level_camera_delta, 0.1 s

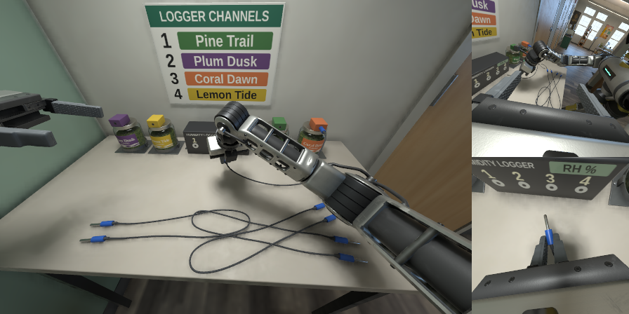R -35 340 410, -13 90 42, 96 0 29, 13. L -265 117 235, 97 19 14, 16 -11 -98, 110. Base. Camera 1230, 0 63 78, 100 0 0

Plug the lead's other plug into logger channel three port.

R492502511500519500487 L500500500 B500500500
